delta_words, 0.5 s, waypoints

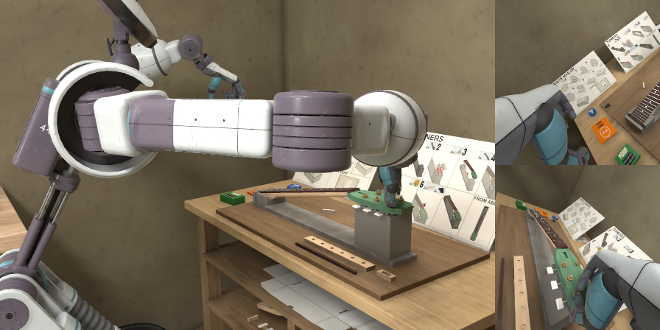R 343 397 1223, 2 100 6, 24 -6 97, 0, tips 24 43 133, 27 73 135, 9 54 93. L -83 214 1881, 1 100 0, -94 1 -35, 42, tips 22 -16 147, 21 -101 148, 9 -55 93. Base. Camera 566, -1 23 97, 100 4 0

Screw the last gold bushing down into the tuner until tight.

R away 1 ccw 2 close 1t500503499i501496499m500500496 L down 1t499499500i500500500m500500499 B500500500
